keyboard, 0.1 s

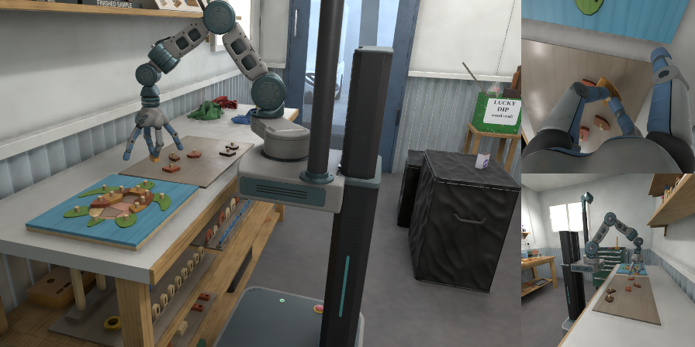R -353 426 1273, 0 100 1, -62 0 78, 6, tips 0 -11 156, 98 0 156, 0 14 156, -98 0 156. Base. Camera 1309, 1 36 93, 100 -3 0

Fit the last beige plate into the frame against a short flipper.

> a6 s24 x6
